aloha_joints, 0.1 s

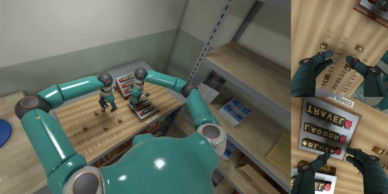R joints 83 44 -56 93 -96 98 117, 487 -95 932, -4 6 -100, -61 79 7, 39, tips 0 -32 148, 12 24 147, -12 24 147. L joints 103 50 -82 99 -83 82 -73, 469 89 953, 0 -1 -100, -80 -60 0, 32, tips 0 25 145, 12 -24 146, -12 -24 147. Torso joints 464. Base. Camera -44 157 1657, 57 -34 -75, -38 -92 14
[1.795, 0.875, -1.426, 1.734, -1.441, 1.433, -1.266, 0.25, 0.000, 0.025, 0.145, 0.012, -0.024, 0.146, -0.012, -0.024, 0.147, 1.449, 0.763, -0.984, 1.627, -1.675, 1.705, 2.037, 0.31, 0.000, -0.032, 0.148, 0.012, 0.024, 0.147, -0.012, 0.024, 0.147, 0.464, 0.000, 0.000, 0.000]

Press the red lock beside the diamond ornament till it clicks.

[1.791, 0.872, -1.428, 1.730, -1.442, 1.431, -1.268, 0.25, 0.000, 0.025, 0.145, 0.012, -0.024, 0.147, -0.012, -0.023, 0.146, 1.441, 0.845, -0.958, 1.615, -1.644, 1.722, 1.952, 0.48, 0.000, -0.040, 0.146, 0.012, 0.038, 0.147, -0.012, 0.038, 0.147, 0.464, 0.000, 0.000, 0.000]
